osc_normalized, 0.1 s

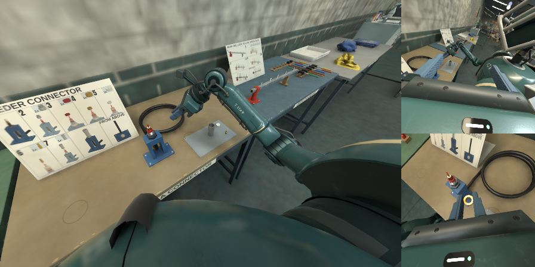R 524 -76 211, 32 65 -69, 89 -45 0, 21. L 168 252 498, 45 -89 -7, -89 -45 9, 110. Base. Head -21 47. Camera 104 -28 536, 64 -24 -73, -35 -94 0

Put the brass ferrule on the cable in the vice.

[-0.014, 0.104, 0.023, -0.007, -0.001, 0.045, 0.99, 0.000, 0.000, 0.000, 0.000, 0.000, 0.000, -1.00, 0.000, 0.000, 0.000, 0.000, 0.000]
